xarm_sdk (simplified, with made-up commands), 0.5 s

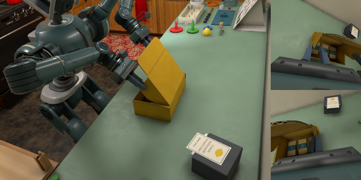R 484 -125 155, 77 2 -63, 2 -100 -1, 2. L 445 101 184, 71 -7 -70, 7 -98 16, 26. Base. Camera 817 -742 675, -41 68 -61, 90 43 -12
right.set_servo_cartesian([484.0, -125.3, 154.5, -179.1, -50.8, 0.4])
right.set_gripper_position(14)
left.set_servo_cartesian([445.1, 100.6, 183.8, 166.9, -44.0, 13.2])
left.set_gripper_position(199)
base.move(0.0, 0.0, 0.0)

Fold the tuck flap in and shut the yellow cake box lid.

right.set_servo_cartesian([484.1, -125.3, 151.7, -179.0, -49.7, 0.2])
right.set_gripper_position(0)
left.set_servo_cartesian([450.4, 143.3, 198.8, 138.3, -14.6, 25.5])
base.move(0.1, -0.1, 0.0)
